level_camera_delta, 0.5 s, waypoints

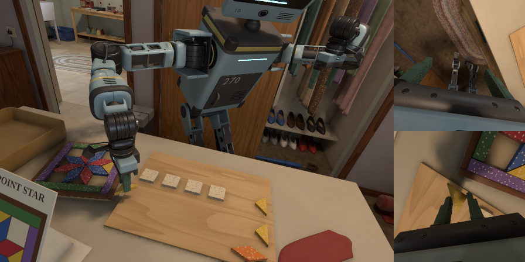R -165 517 488, 0 100 -1, -54 1 84, 31. L 526 250 848, 0 100 0, -85 0 -52, 110. Base. Camera 1362, 6 53 85, 99 -11 0

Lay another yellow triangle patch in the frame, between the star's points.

R365505532500551500498 L500500500 B500500500
